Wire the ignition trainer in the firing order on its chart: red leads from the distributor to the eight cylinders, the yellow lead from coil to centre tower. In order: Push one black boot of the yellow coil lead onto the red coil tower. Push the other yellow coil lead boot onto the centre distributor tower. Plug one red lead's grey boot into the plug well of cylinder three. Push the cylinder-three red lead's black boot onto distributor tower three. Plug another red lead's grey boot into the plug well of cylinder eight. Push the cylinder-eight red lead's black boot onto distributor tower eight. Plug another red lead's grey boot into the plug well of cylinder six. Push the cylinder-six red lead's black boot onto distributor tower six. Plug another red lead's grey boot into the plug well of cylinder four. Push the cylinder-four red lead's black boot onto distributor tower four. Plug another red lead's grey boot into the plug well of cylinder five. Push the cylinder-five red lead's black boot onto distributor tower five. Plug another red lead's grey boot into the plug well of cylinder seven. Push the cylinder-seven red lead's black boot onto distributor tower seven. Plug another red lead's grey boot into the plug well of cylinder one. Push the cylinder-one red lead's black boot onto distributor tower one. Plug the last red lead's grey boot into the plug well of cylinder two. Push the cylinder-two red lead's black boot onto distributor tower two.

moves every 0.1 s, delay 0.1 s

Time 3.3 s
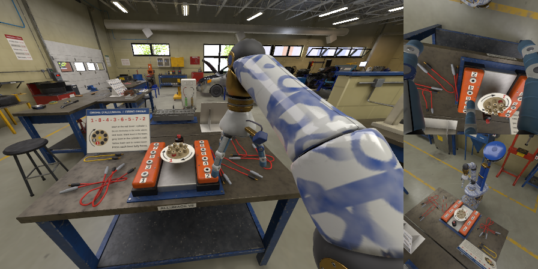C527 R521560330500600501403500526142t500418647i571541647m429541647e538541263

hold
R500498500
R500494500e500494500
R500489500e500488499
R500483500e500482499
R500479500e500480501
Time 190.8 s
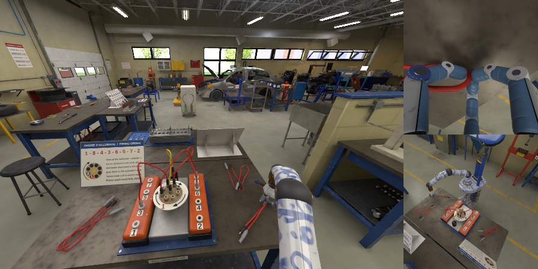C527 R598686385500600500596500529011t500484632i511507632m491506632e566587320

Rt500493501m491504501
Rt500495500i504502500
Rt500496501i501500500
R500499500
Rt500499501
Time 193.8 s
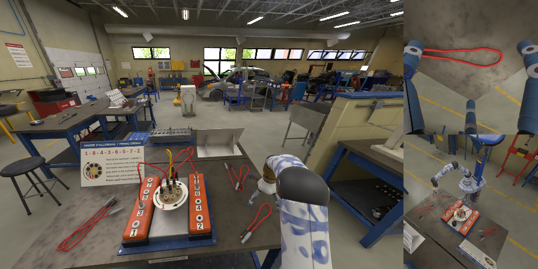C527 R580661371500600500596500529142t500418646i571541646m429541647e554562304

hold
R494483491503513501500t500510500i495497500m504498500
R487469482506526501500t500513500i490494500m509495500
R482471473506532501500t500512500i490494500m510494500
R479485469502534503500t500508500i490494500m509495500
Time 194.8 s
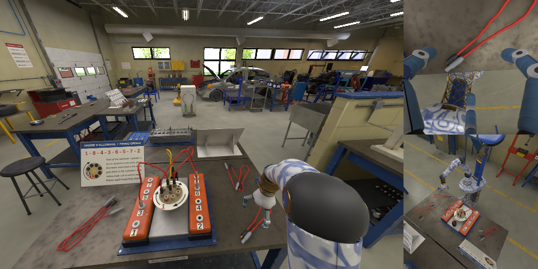C527 R563658347497600503580504440100t500438647i548528647m451528647e542547284

R482544476488526502500t500508500i490494500m510495500
R490531487492516501500t500508500i490494500m510495500
R497511495t500508500i490494500m510494500
R500500498t500508500i489494500m510494500
Rt500509500i489494500m511494500
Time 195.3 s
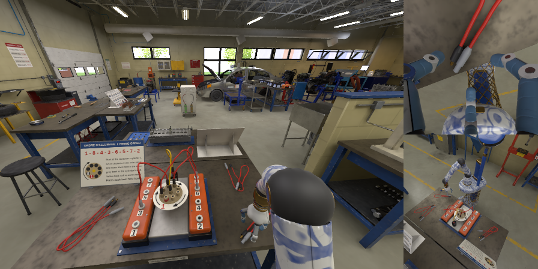C527 R558670340495600493562497422073t500450647i535520647m464521647e539551291

Rt500512500i490494500m511494500
Rt500512500i495497500m505497500
Rt500512500i496498500m505497500
Rt500506499m502499499
Rt500506498i490494496m512493496
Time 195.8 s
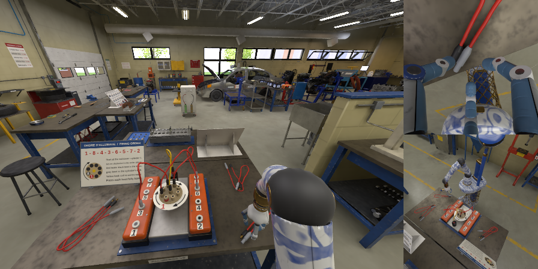C527 R558670340495600493563498422043t500467647i524514647m475515647e540551290

Rt500502500i499500500m501499500
Rt500504501
Ri504502502
R500507498t500504499i496497498m505497498
R501519493500500499500t500502500i501500500m499500500
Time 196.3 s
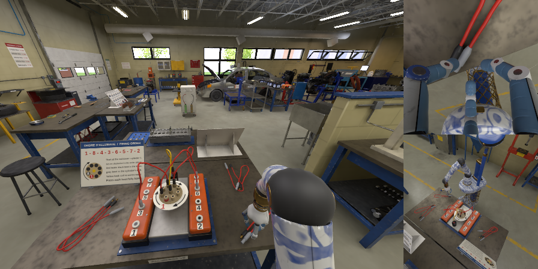C527 R558671340495600493563498422036t500472647i522513646m478513646e540551291

R501525492m499501500
R501522495
R502515499
R504509502i501501500
R505505504
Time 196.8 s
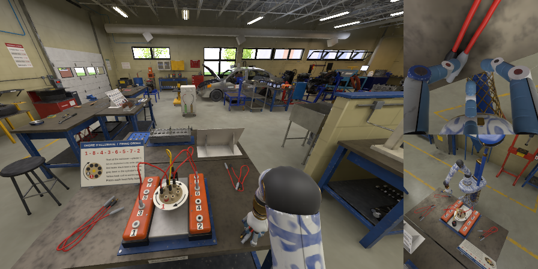C527 R559681338496600493563497422037t500473647i523513647m477513646e540555296

R506504505
R506505505t500499500
R506506505
R505506504
R502505505
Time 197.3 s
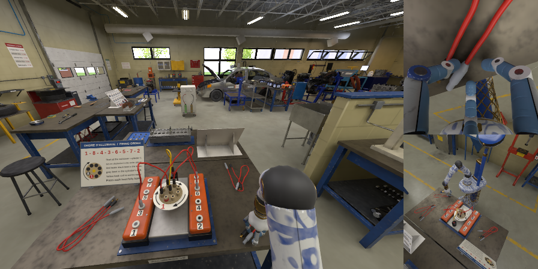C527 R562683340496600493563497422038t500473647i523514646m477514646e542558300

R500503504
R500502502
hold
Ri502499501
hold
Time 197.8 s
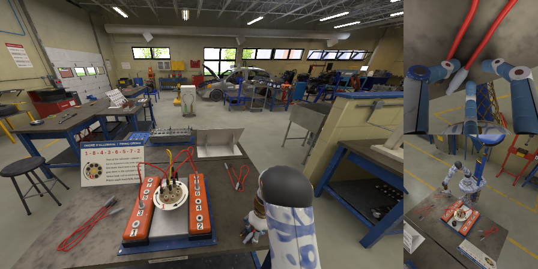C527 R562684342496600493563497422037t500473646i522514646m477514646e542558301

R499501500
R497498498i503499501
R494496496500501500500
R492498494
R491503495i499500500
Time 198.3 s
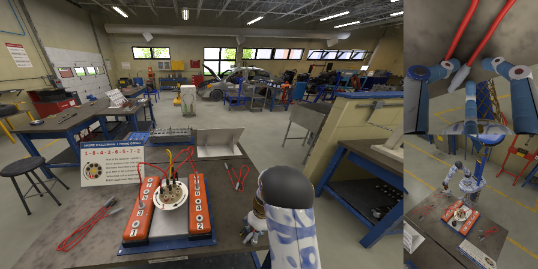C527 R560683340496600493562497421038t500473647i524513647m477514646e541557299

R494504497
hold
R499501499500500500500
hold
R500501500i500501500
